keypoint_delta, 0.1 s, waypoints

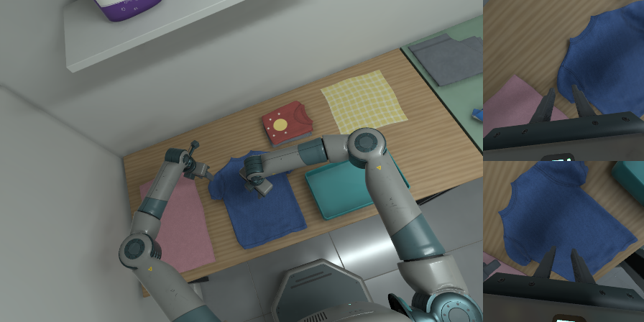R -161 1092 299, -14 99 -5, 72 7 -69, 39. L -385 1100 383, 10 99 4, 95 -8 -30, 43. Base. Camera 1207, -19 91 37, 98 20 0

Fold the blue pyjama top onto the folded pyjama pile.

R441509389503503476533501528 L499495488489504517483500475 B500500500
